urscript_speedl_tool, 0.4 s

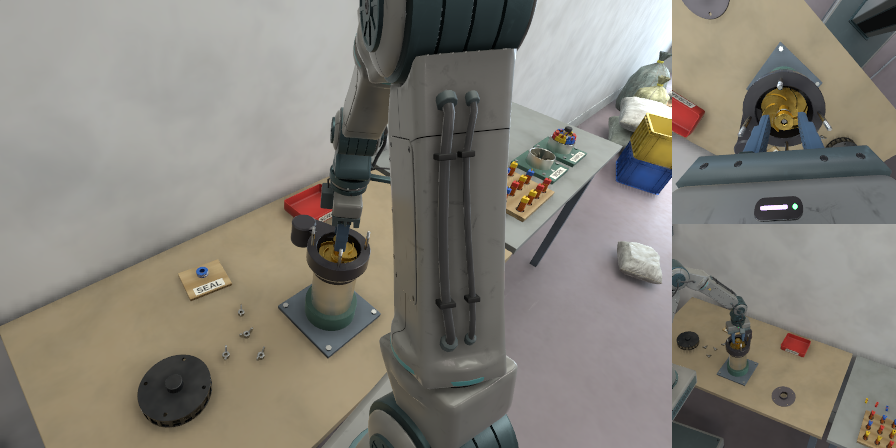R 60 511 557, -1 100 0, -1 0 -100, 38. Base. Camera 1529, 7 65 76, 100 -10 0

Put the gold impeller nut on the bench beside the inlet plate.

speedl(in_tool([-0.001, 0.000, 0.001, 0.00, -0.01, 1.58]), a=5)
rq_move(167)
set_base([0.000, 0.000, 0.000])
